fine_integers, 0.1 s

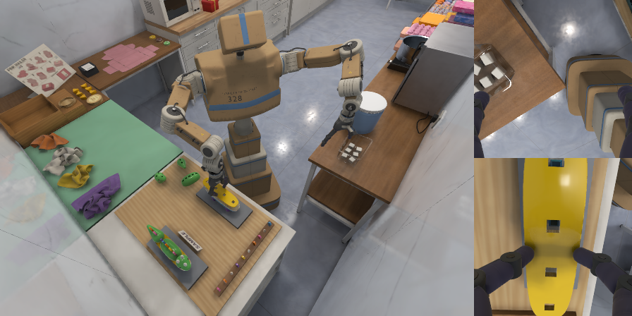R 465 -261 954, -1 0 -100, -54 84 1, 39, tips 0 -27 145, 0 28 146. L 431 360 1041, 0 0 -100, 0 -100 0, 126, tips 0 75 146, 0 -74 147. Base. Camera 1041 -281 1915, -60 13 -79, 28 96 -7
46533,-26119,95386,8830,-30044,-45,3912,0,-2734,14473,0,2838,14616,43089,35960,104145,31404,-7,-32,12610,0,7456,14602,0,-7407,14654,0,0,0

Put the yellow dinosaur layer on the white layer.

46655,-25823,94725,8862,-30088,-42,2459,0,-175,13506,0,-1059,12813,43080,35936,104159,31399,-5,-32,12610,0,7458,14600,0,-7410,14652,2,-1,2
